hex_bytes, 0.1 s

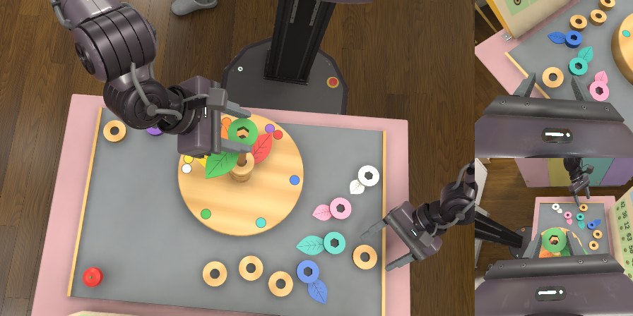R 11 679 212, 68 73 1, 2 0 -100, 49. L 316 972 28, -54 74 -41, -60 0 80, 73. Base. Camera 1044, 0 97 24, 100 0 0

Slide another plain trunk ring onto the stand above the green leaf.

7F27F780F800800800A437F27FC846800800800562800800800
